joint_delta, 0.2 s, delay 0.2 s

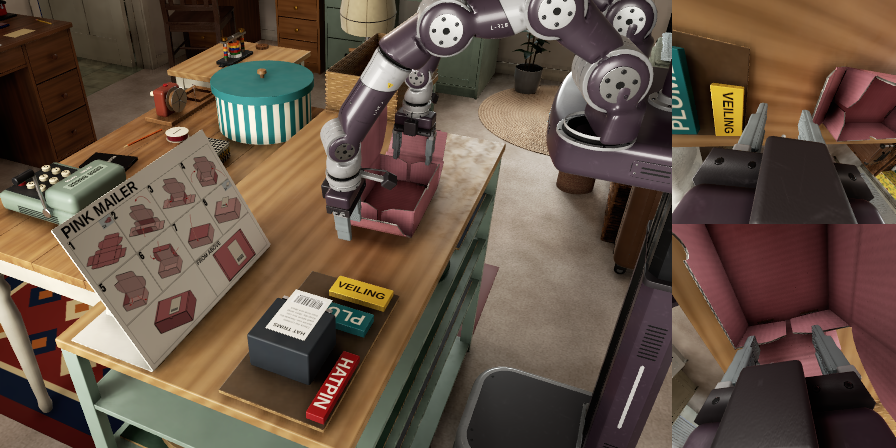R joints -9 65 10 87 0 18 -82, 483 -120 943, 0 0 -100, 100 2 0, 76. L joints 19 47 43 59 22 36 -35, 482 286 975, 1 -23 -97, 5 -97 23, 46. Torso joints 911. Base. Camera 57 1255 1689, 35 -75 -56, -91 -42 0

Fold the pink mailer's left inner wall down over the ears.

R500503503501501490501499 L497583504434644548385500 B500500500
